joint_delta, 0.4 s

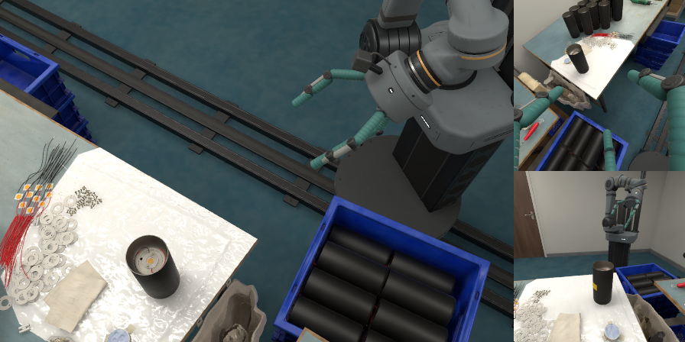R joints 9 -85 -5 112 -76 91 -138, 484 169 1056, 72 -14 -68, 19 -90 38, 128. Torso joints 626. Base. Camera 754 576 1782, -18 -46 -87, -93 37 0

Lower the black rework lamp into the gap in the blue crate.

R532547515474558407699488
